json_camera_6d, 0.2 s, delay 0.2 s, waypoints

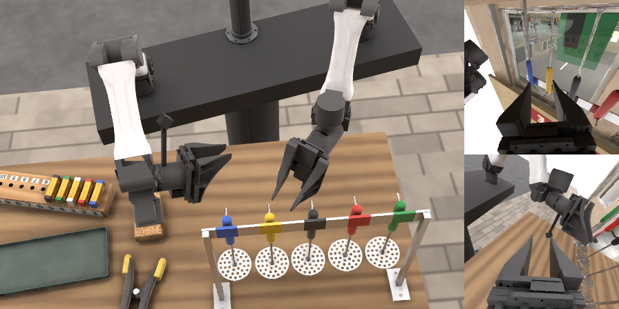R -18 -5 1235, 94 -12 33, 34 56 -76, 32. L 104 92 1182, -53 63 -57, 84 47 -25, 40. Camera 1228, -8 -55 -83
{"right": {"position": [-0.018, -0.005, 1.235], "rotation": [0.088, -0.822, -0.562, 0.339, 0.555, -0.759], "gripper": 0.032}, "left": {"position": [0.104, 0.092, 1.182], "rotation": [-0.109, 0.610, 0.785, 0.843, 0.475, -0.252], "gripper": 0.040}}

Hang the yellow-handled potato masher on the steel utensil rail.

{"right": {"position": [-0.017, -0.005, 1.235], "rotation": [0.089, -0.824, -0.559, 0.339, 0.553, -0.762], "gripper": 0.032}, "left": {"position": [0.102, 0.065, 1.179], "rotation": [-0.125, 0.604, 0.787, 0.839, 0.488, -0.242], "gripper": 0.040}}
